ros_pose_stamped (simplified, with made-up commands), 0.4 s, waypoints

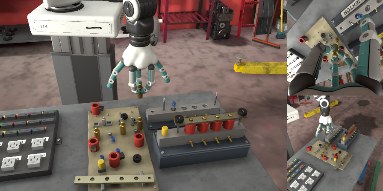R 382 316 1020, 1 0 -100, 98 22 1, 13, tips 0 -14 147, 94 -30 143, 9 12 147, -9 12 147, -91 -29 144. Camera 1068 368 1477, -81 -5 -58, -6 100 1
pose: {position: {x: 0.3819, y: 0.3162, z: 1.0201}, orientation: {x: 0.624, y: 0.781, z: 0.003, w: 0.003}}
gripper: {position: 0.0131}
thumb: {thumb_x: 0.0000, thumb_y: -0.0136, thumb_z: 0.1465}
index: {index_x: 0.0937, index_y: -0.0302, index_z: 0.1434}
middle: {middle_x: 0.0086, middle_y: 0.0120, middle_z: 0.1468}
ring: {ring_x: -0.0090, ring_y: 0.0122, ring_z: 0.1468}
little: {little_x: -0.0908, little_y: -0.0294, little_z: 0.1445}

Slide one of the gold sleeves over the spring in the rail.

pose: {position: {x: 0.3449, y: 0.4116, z: 1.0165}, orientation: {x: 0.631, y: 0.776, z: 0.005, w: -0.003}}
gripper: {position: 0.0001}
thumb: {thumb_x: 0.0000, thumb_y: -0.0046, thumb_z: 0.1414}
index: {index_x: 0.0912, index_y: -0.0295, index_z: 0.1446}
middle: {middle_x: 0.0040, middle_y: 0.0051, middle_z: 0.1427}
ring: {ring_x: -0.0040, ring_y: 0.0061, ring_z: 0.1427}
little: {little_x: -0.0901, little_y: -0.0291, little_z: 0.1449}
